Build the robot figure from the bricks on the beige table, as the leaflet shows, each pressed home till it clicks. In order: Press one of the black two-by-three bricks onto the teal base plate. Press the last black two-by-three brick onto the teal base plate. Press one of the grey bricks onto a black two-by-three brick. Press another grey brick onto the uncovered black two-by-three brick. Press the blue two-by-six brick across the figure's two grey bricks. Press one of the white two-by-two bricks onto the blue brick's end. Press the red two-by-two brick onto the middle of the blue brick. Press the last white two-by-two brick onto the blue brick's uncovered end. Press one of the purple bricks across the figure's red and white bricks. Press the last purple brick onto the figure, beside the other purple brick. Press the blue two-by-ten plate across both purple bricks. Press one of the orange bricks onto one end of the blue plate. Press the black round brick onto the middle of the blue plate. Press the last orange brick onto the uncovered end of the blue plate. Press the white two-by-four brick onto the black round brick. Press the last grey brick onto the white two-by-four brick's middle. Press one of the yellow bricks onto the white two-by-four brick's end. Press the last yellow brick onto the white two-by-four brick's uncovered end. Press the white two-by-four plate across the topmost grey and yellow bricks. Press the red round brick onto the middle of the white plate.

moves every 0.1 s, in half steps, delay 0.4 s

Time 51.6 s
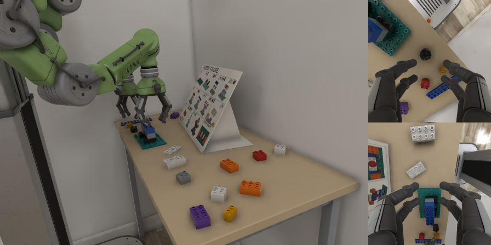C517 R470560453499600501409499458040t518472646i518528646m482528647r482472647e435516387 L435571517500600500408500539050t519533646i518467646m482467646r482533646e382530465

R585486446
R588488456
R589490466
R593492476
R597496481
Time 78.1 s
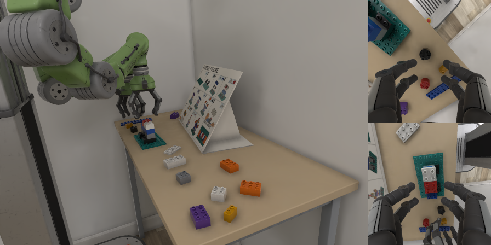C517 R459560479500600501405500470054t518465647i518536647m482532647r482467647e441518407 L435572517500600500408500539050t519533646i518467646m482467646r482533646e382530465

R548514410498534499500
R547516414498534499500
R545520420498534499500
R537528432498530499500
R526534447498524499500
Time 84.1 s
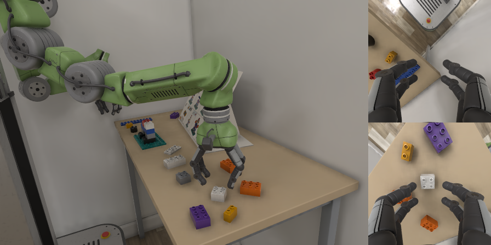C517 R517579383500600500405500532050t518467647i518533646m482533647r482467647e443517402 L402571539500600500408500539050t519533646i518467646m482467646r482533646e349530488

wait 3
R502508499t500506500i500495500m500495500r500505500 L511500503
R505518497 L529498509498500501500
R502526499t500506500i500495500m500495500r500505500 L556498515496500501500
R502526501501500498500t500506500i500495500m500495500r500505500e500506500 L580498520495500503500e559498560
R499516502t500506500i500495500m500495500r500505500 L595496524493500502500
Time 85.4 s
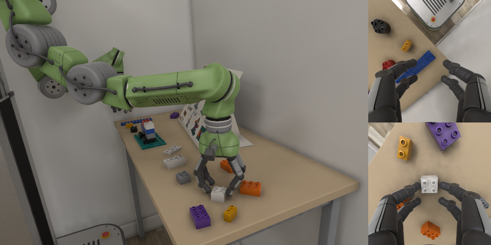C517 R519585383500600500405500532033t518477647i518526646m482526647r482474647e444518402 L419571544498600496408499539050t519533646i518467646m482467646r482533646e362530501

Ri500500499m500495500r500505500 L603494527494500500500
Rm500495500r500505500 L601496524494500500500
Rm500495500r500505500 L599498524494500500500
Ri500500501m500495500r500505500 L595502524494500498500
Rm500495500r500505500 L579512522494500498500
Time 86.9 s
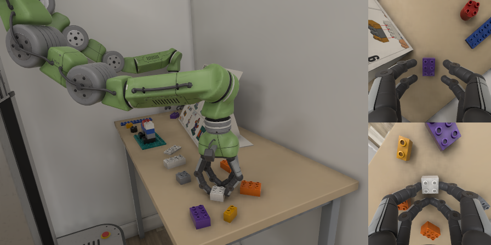C517 R518585383500600500405500532026t518480646i518522646m482505646r482494646e443518402 L479576557493598482408500539050t519533646i518467646m482467647r482533646e416512531

R498488501
R493478508500498500500
R486470519500492500500
R470470543500486500500
R457472567500480500500
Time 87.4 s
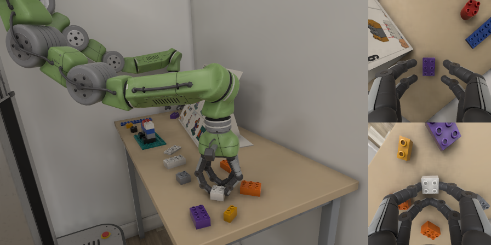C517 R518584383500600500405500532025t518481646i518522646m482504645r482495645e443518402 L479576557493598482408500539050t519533646i518467646m482467647r482533646e416512531

R448474583499476502500
R446476590499474502500
R445478592502472501500
R443478592502472501500
R443478592501474502500e454492520 Le502500501
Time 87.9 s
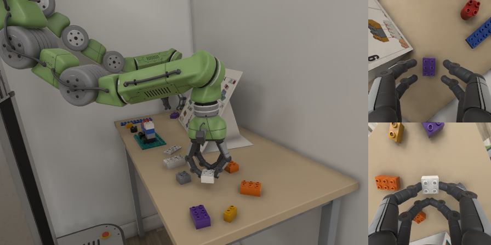C517 R513578392501600500403501523025t518481646i518522646m482504645r482495645e436519406 L479577557493598482408500539050t519533646i518467646m482467647r482533646e416512531

R443478592501474502500
R443478592501472502500
R443478592501472502500
R445478592502474501500
R444478590502474501500
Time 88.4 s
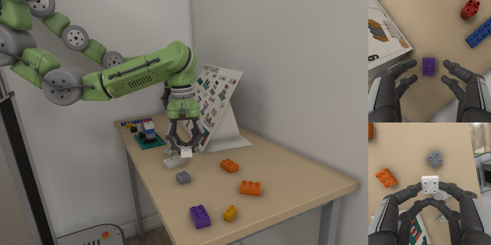C517 R497571419501600500400501496025t518482646i518522646m482504645r482495645e421520413 L479576557493598482408500539050t519533646i518467646m482467647r482533646e416512531

R442478589501472502500
R441476591501474502500
R444476590502482501500
R442478589502490501500
R441478591
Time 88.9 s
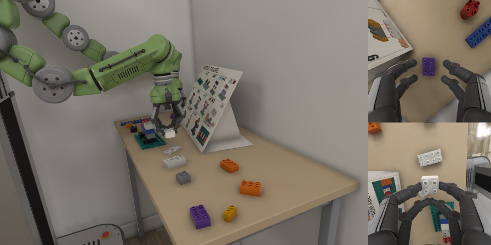C517 R481565444501600500404501470025t518482646i518522646m482504645r482495645e411519415 L479576558493598482408500539050t519533646i518467646m482467647r482533646e416512531

R441478591
R444482590501500502500
R446488588
R453498580
R462510566
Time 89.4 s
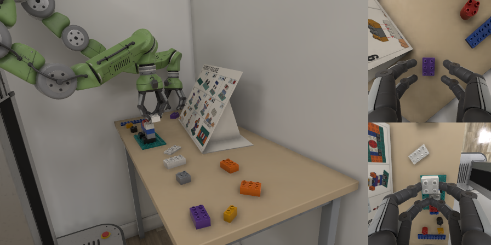C517 R466559469501600500409501459025t518482646i518522646m482504645r482495645e410517418 L479576558493598482408500539050t519533646i518467646m482467647r482533646e416512531

R471528548
R481540530
R489538516
R494528505
R498518499
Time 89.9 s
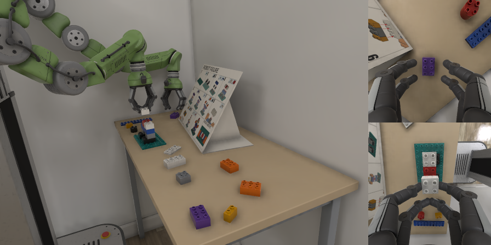C517 R454559490500600499409500459025t518482646i518522646m482504645r482495645e413517427 L479577558493598482408500539050t519533646i518467646m482467647r482533646e416512531

R499510498
R499504498
hold
hold
hold
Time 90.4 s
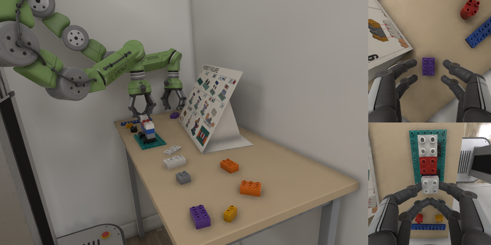C517 R452567493500600500409500459025t518482646i518522646m482504645r482495645e413521428 L479577558493598482408500539050t519533646i518467646m482467647r482533646e416512531

hold
hold
R499500496
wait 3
R503502497
R506504495501502498500
R503504497
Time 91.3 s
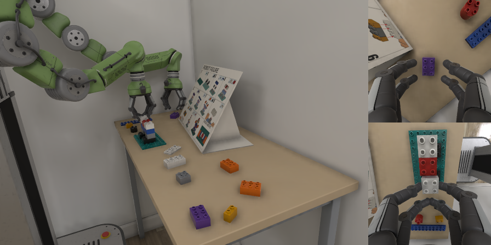C517 R452567493500600500409500459025t518482646i518522646m482504645r482495645e413521428 L479577558493598482408500539050t519533646i518467646m482467647r482533646e416512531

R501502498
R499504498
R499506498
R499510498
R499514498
R499520498
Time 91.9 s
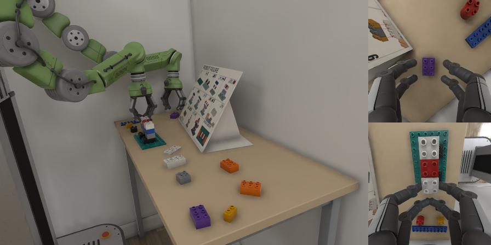C517 R453568492501600500408501460025t518482646i518522646m482504645r482495645e413522428 L479577558493598482408500539050t519533646i518467646m482467647r482533646e416512531

R499522498
R497520495
hold
hold
R497508495499500502500t500517493i500473490m500477486r500524486 L502524499t500496500i500504500m500505500r500495500
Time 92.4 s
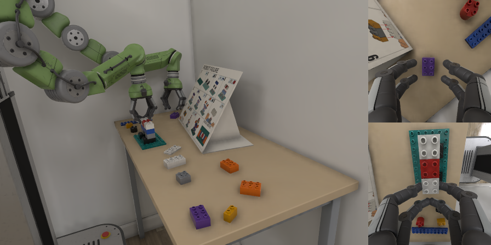C517 R453570492501600500408501460024t518482645i518522646m482504645r482495645e413523428 L479576558493598482408501539050t519533646i518467646m482467647r482533646e416512531

R497500495t500499500i500499500m500499500r500501500 L503546497
R499500498i500501500m500501500r500499500 L503544497502500501500t500496500i500504500m500505500r500495500
R499500498t500499500i500501500m500501500r500499500 L501528498t500496500i500504500m500505500r500495500
Rt500499500i500501500m500501499r500499499 L499512498t500496500i500504500m500505500r500495500
R497496495t500498500i500501500m500501499r500498499 Lt500496500i500504500m500505500r500495500
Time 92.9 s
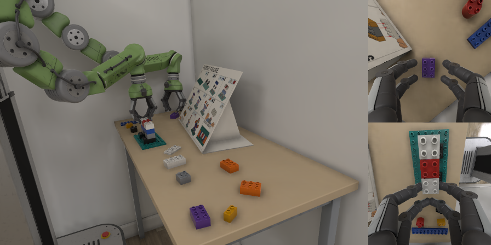C517 R453570492501600500408501460025t518481645i518523646m482505645r482495645e413522428 L479580557493598482408500539046t519531646i518469646m482469647r482531646e416512531

R497490497t500490500i500508500m500512500r500487500 Lt500496500i500504500m500505500r500496500
R498482499t500483500i500513500m500524501r500476501 Lt500496500i500504500m500505500r500496500
R501468496t500487501i500511500m500523501r500478501 Lt500496500i500504500m500505500r500496500
R505460489t500495501i500505501 Lt500496500i500504500m500499500r500501500
R513464470t501502500i500499500m500507500 L496498499t500495498i500508498m500509497r500491497
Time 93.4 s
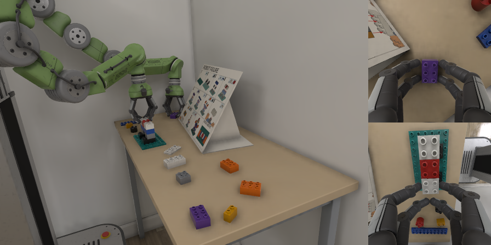C517 R453569492501600500408501460032t518478646i518526646m482508645r482492645e413522427 L480586557493598483408500539035t519525646i518475646m482476646r482523646e417511531

R526474449500502500500t501503500i500497500 L496490499t500482493i500527489m500528488r500472488
R536486427i500496500r500499500 L497474497500496500500t500470485i500542476m500544475r500457475
R543498413498502499500 L497456491500490500500t500467482i500546471m500547471r500454471
R547506406498504499500 L492450479500486500500i500545472m500546471
R548508404 L488448465500484500500
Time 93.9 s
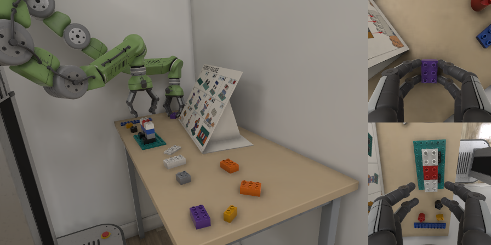C517 R455561488501600500408501460055t518466646i518536647m482532646r482468646e413519426 L480586557493598483408500539028t519521646i518478646m482478646r482521646e417512531

R550508404500502500500 L481452451499480502500
R550510404498504499500 L477458437499478502500
R548512404 L472462421498476501500
R546510403498502499500 L466466411498472501500
R544510402498502499500 L464472404499470502500
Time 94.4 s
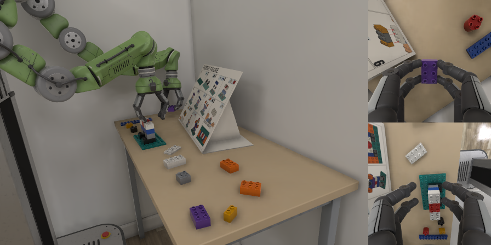C517 R467561466501600501407501463050t519467646i518533647m482533646r482468646e409519417 L478575553495598483405500530025t519520645i518479646m482479646r482520646e413516528

R542510402499504498500 L465476400499470502500
R540510401 L466478398498470501500
R538508401498502499500 L463478399498470501500
R535510398498502499500 L463478399498472501500
R533510397498504499500 L463480399498472501500
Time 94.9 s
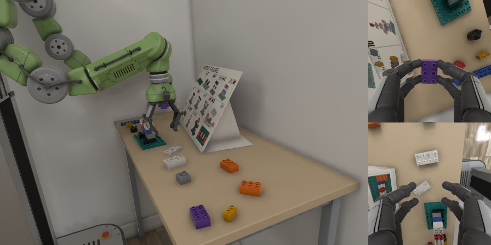C517 R480564440500600501406500465050t519467646i518533647m482533646r482468646e409518414 L471565532499598482400500506024t519520645i518479646m482479646r482520646e401524517

R530508398 L463482401499470502500
R530508398497502497500 L465488406500472500500
R527510397497502497500 L471502422498478499500
R527510395498502499500 L477514443498482501500
R527508395498504499500 L486522469498488501500
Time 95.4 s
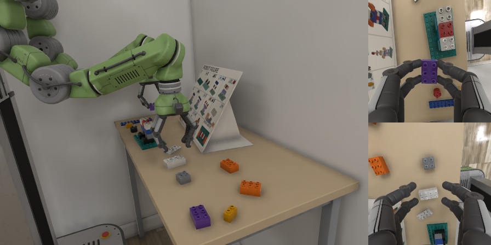C517 R490567413500600501405500468050t519467646i518533647m482533646r482468646e414518412 L461559504505598482402500478024t519520645i518479646m482479646r482520646e388528506

R527508397 L495522488
R524512399498502499500 L497516497
R522514404498504499500 L498510501
R518522420 L498504501
R514528439 L498502501
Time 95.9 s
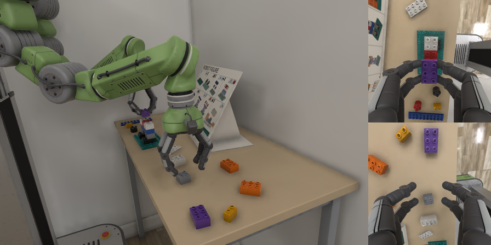C517 R498569384500600501405500470050t519467646i518533647m482533646r482468646e425517405 L455561486508598484409500459024t519520645i518479646m482479646r482520646e381532501

R508528465
R504524487
R501514498
hold
hold
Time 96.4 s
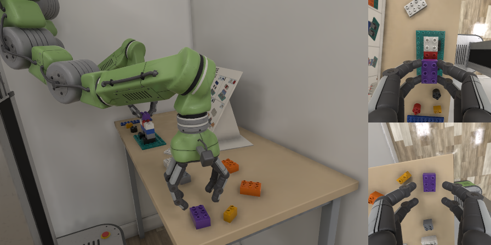C517 R504576360499600501404500472050t519467646i518533647m482533646r482468646e435515396 L455564486508598483409500459024t519520645i518479646m482479646r482520646e380533501

hold
hold
R498498501
R497498503
hold
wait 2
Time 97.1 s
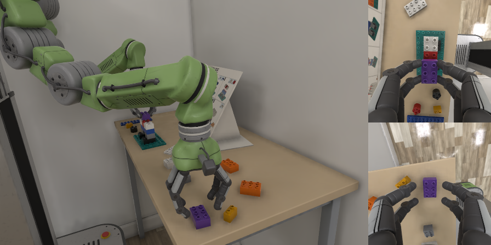C517 R505579359500600500404500472050t519467646i518533647m482533646r482468646e436516395 L455563486508598483409500459024t519520645i518479646m482479646r482520646e380533501

L496498499
L494498498
L494500498
L496502501
L498504501
L499506502
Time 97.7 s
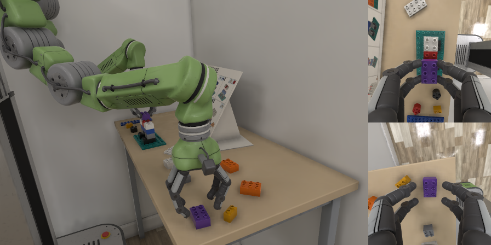C517 R504579359500600500404500472050t519467646i518533647m482533646r482468646e436516395 L455563486508598483409500459024t519520645i518479646m482479646r482520646e380533501

L498510501
L498516499i500545471
L496520499
L496524499
L496522499
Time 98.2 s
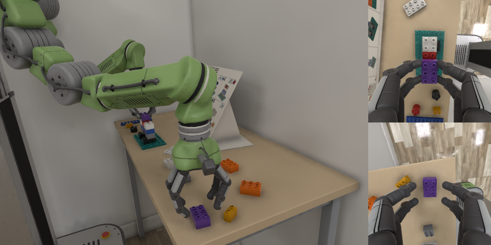C517 R504579359500600500404500472050t519467646i518533647m482533646r482468646e436516395 L455564485508598483409500459024t519520645i518479646m482479646r482520646e379534501

hold
hold
L496510499t500476489i500536482m500537482r500464482
L496500499t500491497i500514496m500514496r500486496
L498500499t500501500i500500501m500500501r500500501
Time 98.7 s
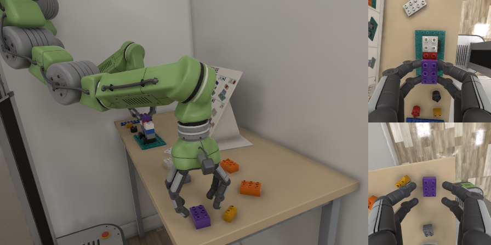C517 R504579360500600500404500472050t519467646i518533647m482533646r482468646e436516395 L455566485509598483409501459024t519519645i518479645m482479645r482520645e379534501

Lt500501500i500499500m500499500r500501500
L496500501
Lt500499499
hold
Lr500499499
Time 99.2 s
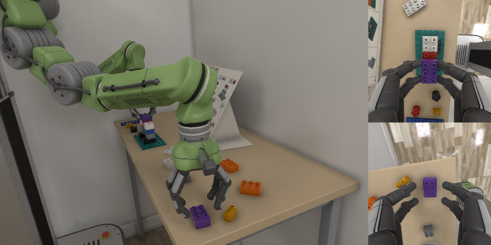C517 R505579359500600500404500472050t519467646i518533647m482533646r482468646e436516395 L455565485508598483409500459027t519521645i518478646m482478646r482521646e379534501

hold
L497500503m500502499
Lt500499500i500502499
L497500503r500498499
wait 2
L498500501r500497500
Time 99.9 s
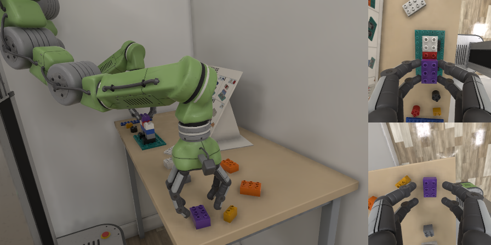C517 R504579359500600500404500472050t519467646i518533647m482533646r482468646e436516395 L455565485508598483409500459030t519522645i518476646m482477646r482522645e379534501

Lt500502501i500498501m500498501r500502501
Lt500514504i500486504m500486504r500514504
Lt500533506i500468505m500468505r500533505
Lt500540502i500457501m500457501r500542501
Lt500534498i500463497m500463497r500538497
Lt500520496
Lt500510497m500491497
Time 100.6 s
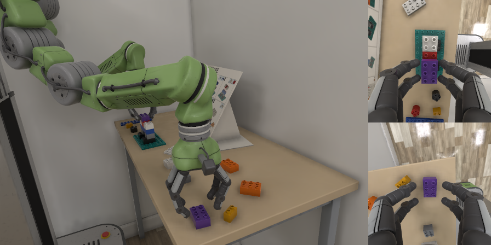C517 R504579359500600500404500472050t519467646i518533647m482533646r482468646e436516395 L454565485508598483409500459046t519531648i518469648m482469649r482530648e379534501

hold
hold
hold
R498514499t500504500i500495500m500496500r500504500e500514500 L498486501t500491500i500505500m500505500r500495500e510508501
R496528499500502500500 L498470501500502500500t500487500i500511500m500511500r500489500e515502500
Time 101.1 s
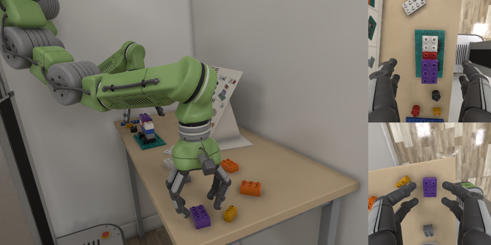C517 R504579359500600500404500472050t519467646i518533647m482533646r482468646e436516395 L454565485508598483409500459126t519573647i518427647m482427647r482574647e379534501

R496528501t500504500i500495500m500496500r500504500 L496462507500510500500i500511500m500511500r500489500
R498518501t500504500i500495500m500496500r500504500 L493462517502518501500t500492499i500510499m500510499r500490499
R498510501t500504500i500495500m500496500r500504500 L484476533504526501500t500494499i500510499m500510499r500490499
Rt500504500i500495500m500496500r500504500 L477486548504534501500t500495500i500510500m500511500r500489500
Rt500504500i500495500m500496500r500504500 L477498556504536501500t500495500i500511500m500512500r500488500
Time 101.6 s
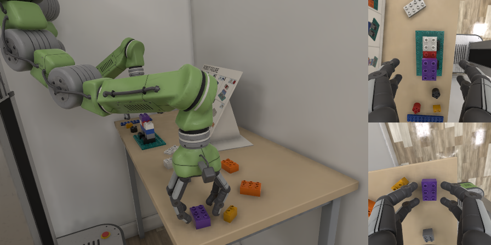C517 R504583359500600500404500473043t519470646i518529647m482530646r482471646e436518395 L454561486508598483408500461113t519563647i518435647m482435647r482566647e380535501

Rt500504500i500495500m500496500r500504500 L478506558504536501500t500494500i500512498m500512497r500488498
Rt500504500i500495500m500496500r500504500 L478512558504536499500t500493500i500511495m500511494r500488494
Rt500499500i500500499m500496500r500504500 L476514558506538500500t500492500i500505498m500506496r500494497
R498494501t500506498i500490497m500492498r500508498 L477514556506538500500t500492498i500504496m500503497r500497496
R498488501t500520492i500471487m500473489r500527489 L477514556506536500500t500491494
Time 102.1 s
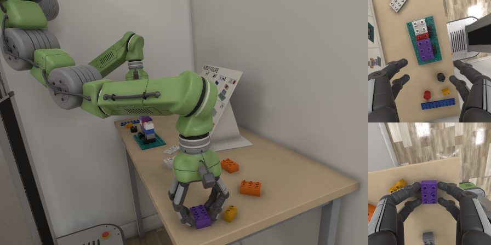C517 R504585359500600500404500473030t519476646i518522647m482524646r482476646e436519395 L450557497502599484401500488088t519554646i518450647m482451647r482549647e378525503

R497472503t500532485i500457475m500459476r500542476 L477514556506536500500t500495500i500513496m500512497r500488496
R496458507500498500500t500534482i500453470m500455472r500546471 L475516555504538499500t500499499i500500499m500500499r500500499
R494452521i500454470 L476514558504538499500t500499498m500498500
R490452534500498500500 L476514558505536497500r500506501
R487458550500498500500 L477514556505536497500
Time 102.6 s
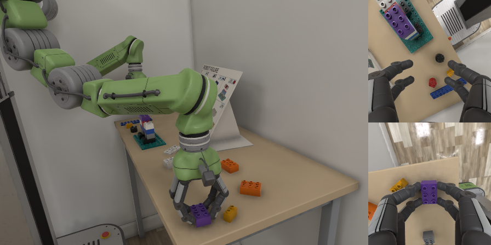C517 R504583359500600500404500473026t519478646i518520646m482521646r482479646e436518395 L444561513498599489403500523064t519541643i518461641m482461641r482539641e374522504

R484462566r500544472 L475518555505536497500
R479468584500496500500 L477520556505536497500m500499500
R475472597 L478522554505538497500
R475478603501496502500 L478524552505536497500
R475484603 L476526551505536497500
